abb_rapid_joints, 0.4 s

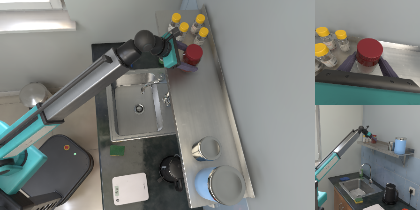R joints 26 124 369 -16 -71 17, 871 -475 1574, 58 -58 -58, -71 -71 0, 79. Torso joints 715. Camera 337 -548 2359, 33 8 -94, 59 -80 13
MoveAbsJ [25.7,123.8,368.9,-16.4,-71.4,16.6], vmax, fine, tool0;
g_MoveTo 79.4;
Set_torso [715.4];

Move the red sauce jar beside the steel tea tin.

MoveAbsJ [25.7,124.3,371.4,-16.5,-71.7,16.5], vmax, fine, tool0;
g_MoveTo 69.7;
